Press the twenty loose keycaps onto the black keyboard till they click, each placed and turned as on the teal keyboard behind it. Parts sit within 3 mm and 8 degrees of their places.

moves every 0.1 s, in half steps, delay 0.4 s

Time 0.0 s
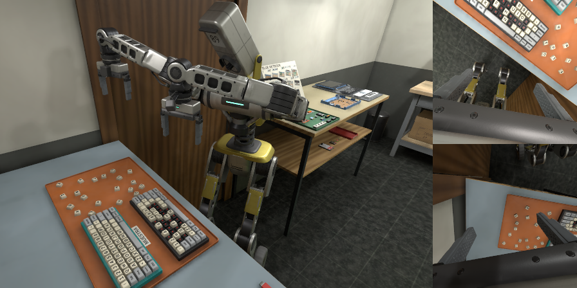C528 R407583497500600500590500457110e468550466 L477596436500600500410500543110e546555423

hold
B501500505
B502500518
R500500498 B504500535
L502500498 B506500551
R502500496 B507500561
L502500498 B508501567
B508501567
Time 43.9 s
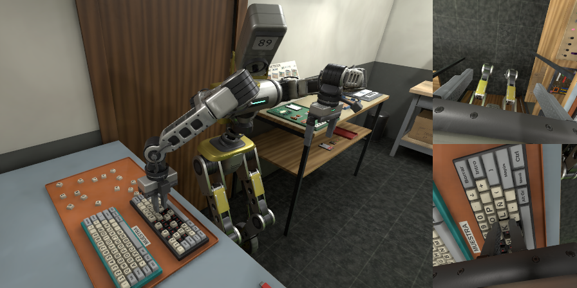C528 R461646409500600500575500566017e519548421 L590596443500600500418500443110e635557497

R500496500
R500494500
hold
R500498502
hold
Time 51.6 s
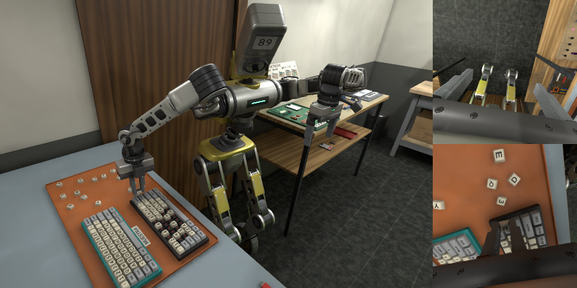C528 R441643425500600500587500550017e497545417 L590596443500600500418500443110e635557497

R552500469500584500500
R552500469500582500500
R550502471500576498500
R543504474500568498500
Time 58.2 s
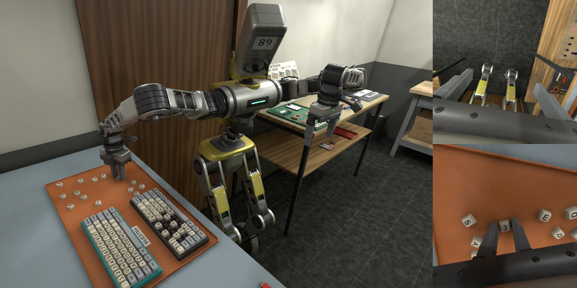C528 R412652457500600500590500457025e459558419 L590596443500600500418500443110e635557497

hold
hold
R500500500500500500493
R500500500500500500504
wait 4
R500484500
R500468500500498500500
R504468496500494500500
R511476491500484500500
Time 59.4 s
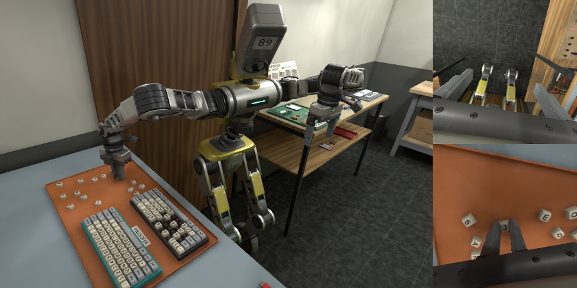C528 R412652457500600500590500457017e459558419 L590596443500600500418500443110e635557497

R525482475500464500500
R538484462500444500500
R549486452500428500500
R553488449500422500500
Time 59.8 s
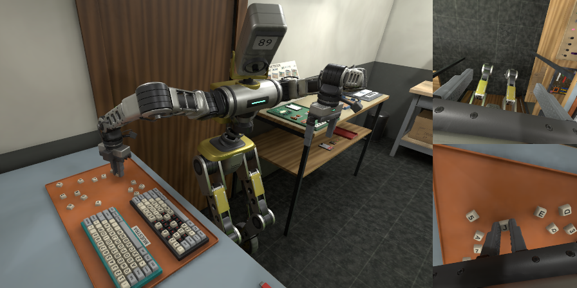C528 R412647457500600500591500458017e462557418 L590596443500600500418500443110e635557497

R555492447500418500500
R555496447500418500500e560466507
R555500447500418500500
R555500447500418500500
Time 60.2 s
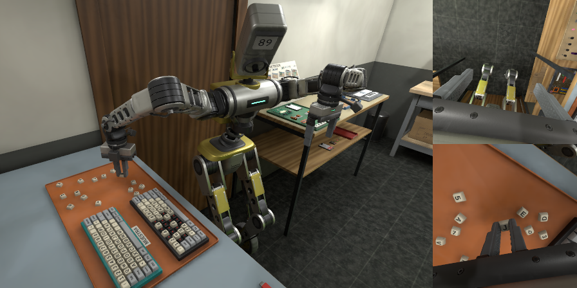C528 R420644450500600500600500495017e472552416 L590596443500600500418500443110e635557497

R557500447500418500500
R555500445500418500500
R555500447500418498500
R555498447498418498500
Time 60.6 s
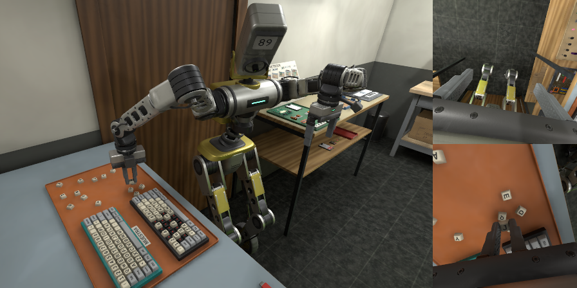C528 R430643440500600500589500546017e485545417 L590596443500600500418500443110e635557497

R555498447498420500500e537478522
R555500447500420500500e535482520
R555500445500418500500
R553502447500420500500
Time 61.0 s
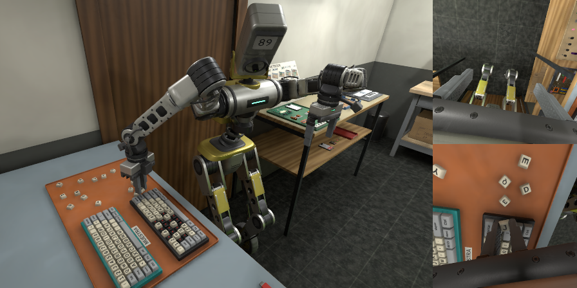C528 R442643428500600501546500589017e497541420 L590596443500600500418500443110e635557497

R551502451498426500500
R544504458498434500500
R530504469500454500500
R517506483500476500500
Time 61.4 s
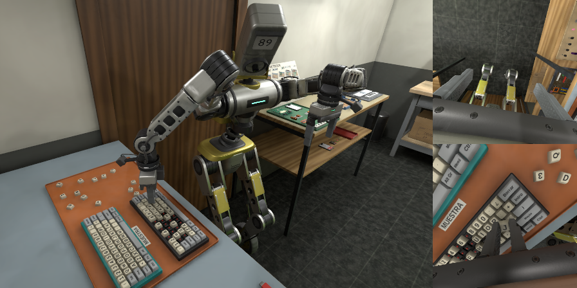C528 R455643415500600500480500598017e505537424 L590596443500600500418500443110e635557497

R506510494500490498500
R502510498
R500506500
hold
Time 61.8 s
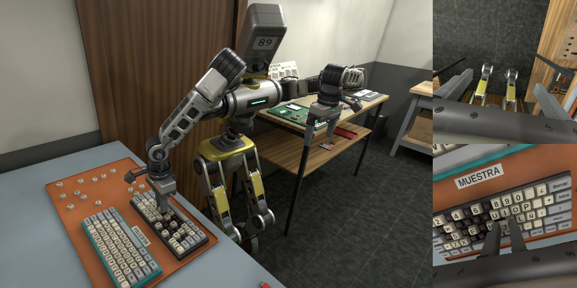C528 R463644407500600500439500579017e510536426 L590596443500600500418500443110e635557497

hold
hold
R500500500500500500510
R500500500500500500505
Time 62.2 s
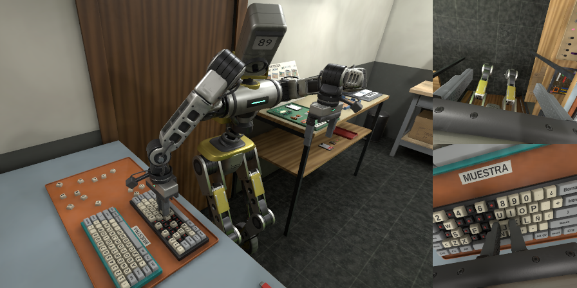C528 R465646405500600500434500575017e509537425 L590596443500600500418500443110e635557497

hold
hold
R500498500
R498494500
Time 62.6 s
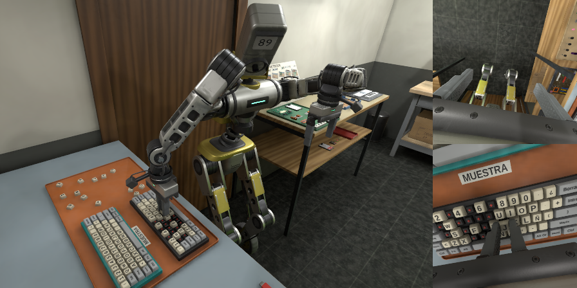C528 R465646406500600500434500575026e509537425 L590596443500600500418500443110e635557497

R498494500
hold
hold
R502500500500500500478
hold
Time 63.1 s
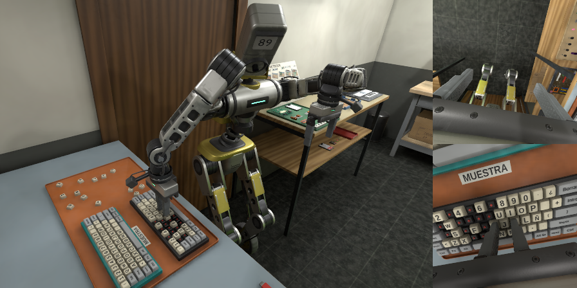C528 R465645406500600500434500575022e509536425 L590596443500600500418500443110e635557497

R500502500
hold
hold
R500504500
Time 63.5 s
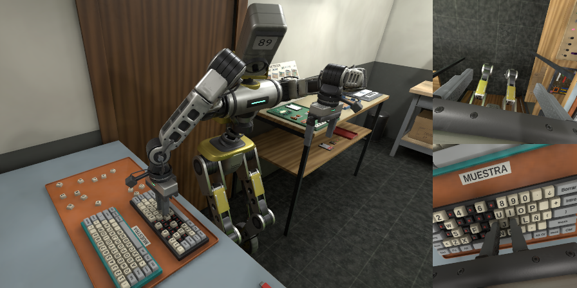C528 R465645406500600500434500575004e509536425 L590596443500600500418500443110e635557497

R500512500
R500520500
R500526500
R500528500
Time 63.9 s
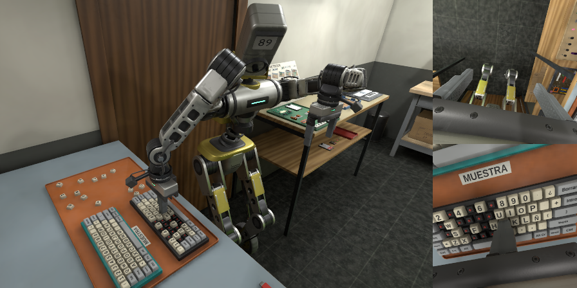C528 R465645405500600500434500575000e509536425 L590596443500600500418500443110e635557497

R500524500
R500506500
R500490500
R500486500
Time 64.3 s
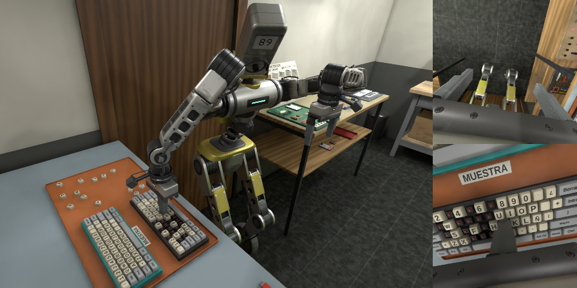C528 R465646406500600499434500575000e508537424 L591596443500600500418500443110e635557497

hold
R500496500
hold
R500498500500502500525
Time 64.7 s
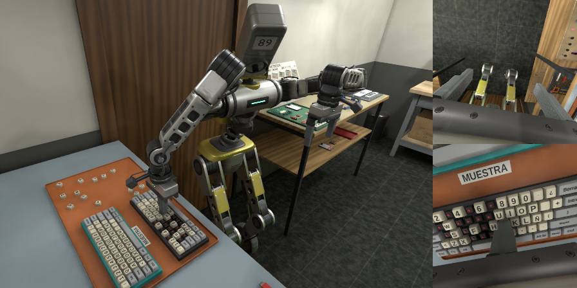C528 R465645405500600500434500575000e509537425 L590596442500600500418500443110e635557497

R494492504500508500500
R485488509500516500500
R469488518500536500500
R452492530500556500500
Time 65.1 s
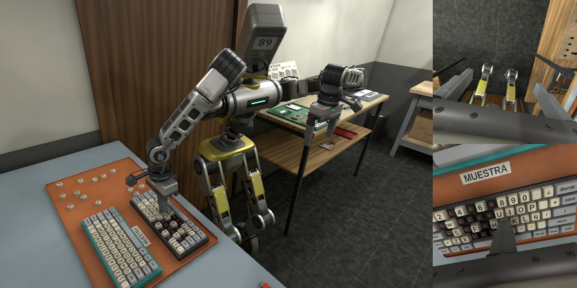C528 R465644406500600500434500575000e509536425 L590596442500600500418500443110e635557497

R438496539500570500500
R432498543500578500500
R430500544500582500500e457516480
R430502544502582500500e453518480
